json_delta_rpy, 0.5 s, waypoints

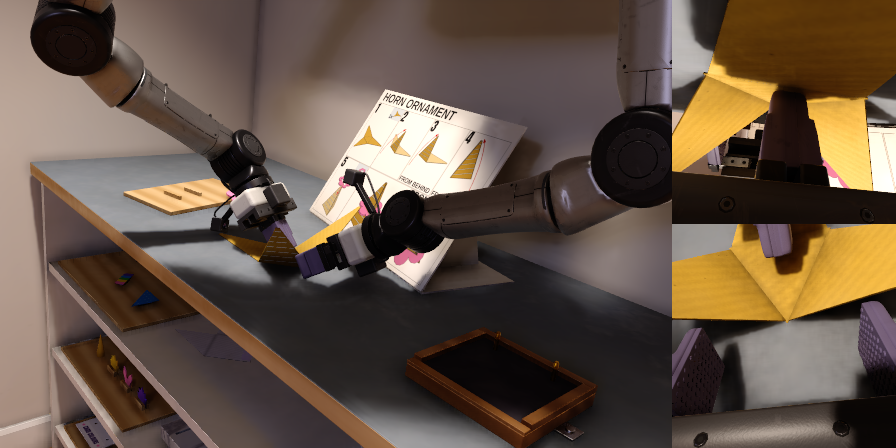R 228 45 30, 42 71 -57, 86 -51 -1, 94. L 277 121 23, -35 -58 -73, 85 -52 0, 0. Base. Camera -689 -8 382, 95 5 -31, 8 -99 11

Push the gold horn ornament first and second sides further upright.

{"right": {"position": {"x": 21.4, "y": 35.6, "z": 10.2}, "rotation": {"roll": 11.9, "pitch": -7.0, "yaw": -0.8}}, "left": {"position": {"x": -1.2, "y": 0.4, "z": -3.7}, "rotation": {"roll": 0.3, "pitch": -0.1, "yaw": 0.0}, "grip": 0.04}}
